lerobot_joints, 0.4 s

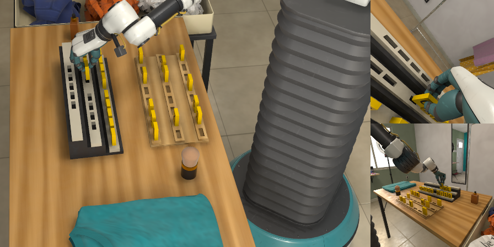R joints 8 38 70 2 -61 42, 401 -619 112, -19 -17 -97, 67 -74 0, 6, tips 15 35 124, 24 57 126, 7 57 126, -10 42 56, -22 42 51. Torso joints 448. Base. Camera 1541 267 1322, -64 -30 -71, -48 87 6
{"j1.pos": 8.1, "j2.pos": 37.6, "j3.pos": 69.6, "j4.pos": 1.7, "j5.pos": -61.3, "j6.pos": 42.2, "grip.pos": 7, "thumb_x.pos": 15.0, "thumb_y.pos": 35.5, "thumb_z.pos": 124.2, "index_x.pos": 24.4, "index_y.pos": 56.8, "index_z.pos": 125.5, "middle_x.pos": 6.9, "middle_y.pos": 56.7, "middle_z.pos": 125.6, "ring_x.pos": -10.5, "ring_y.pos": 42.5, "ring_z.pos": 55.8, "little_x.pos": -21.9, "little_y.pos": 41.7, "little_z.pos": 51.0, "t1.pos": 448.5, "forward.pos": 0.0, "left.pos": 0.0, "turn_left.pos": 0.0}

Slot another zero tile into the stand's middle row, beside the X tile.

{"j1.pos": 7.9, "j2.pos": 36.9, "j3.pos": 68.8, "j4.pos": -0.4, "j5.pos": -60.2, "j6.pos": 44.2, "grip.pos": 0, "thumb_x.pos": 18.0, "thumb_y.pos": 48.5, "thumb_z.pos": 120.2, "index_x.pos": 23.0, "index_y.pos": 50.3, "index_z.pos": 123.3, "middle_x.pos": 5.7, "middle_y.pos": 50.5, "middle_z.pos": 122.8, "ring_x.pos": -10.7, "ring_y.pos": 42.8, "ring_z.pos": 55.5, "little_x.pos": -21.4, "little_y.pos": 41.7, "little_z.pos": 51.0, "t1.pos": 448.5, "forward.pos": 0.0, "left.pos": 0.0, "turn_left.pos": 0.0}
